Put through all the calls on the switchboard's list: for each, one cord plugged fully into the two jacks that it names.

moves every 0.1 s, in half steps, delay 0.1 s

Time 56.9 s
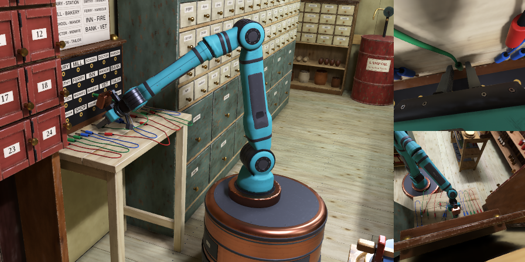C521 R397669683429564529463500407027

hold
hold
hold
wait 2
R520484492
R539470484
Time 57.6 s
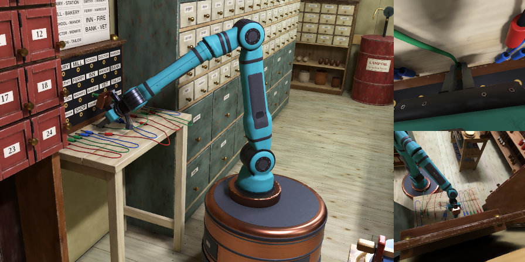C521 R397669683429564529462500408012

R553458472
R550456464
R529456455
R507452454
R493428462
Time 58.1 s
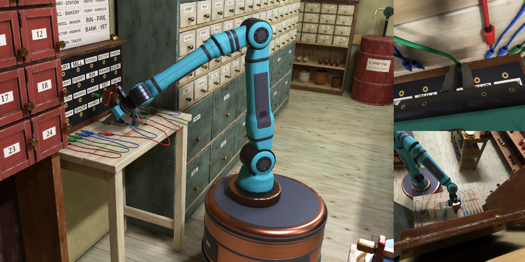C521 R405661676429564530462500408012

R491400473498502501500
R491370482
R492354486
R492346486500502500500
R491344484
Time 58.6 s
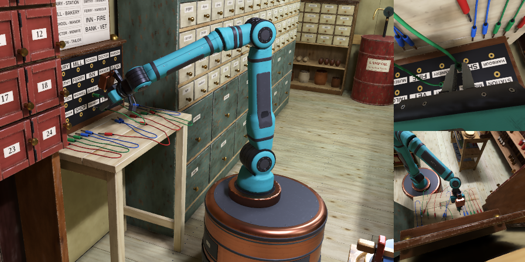C521 R403642672430565530461500408012

R492342486501504502500
R490346487
R482360493
R471378499500502500500
R459414512
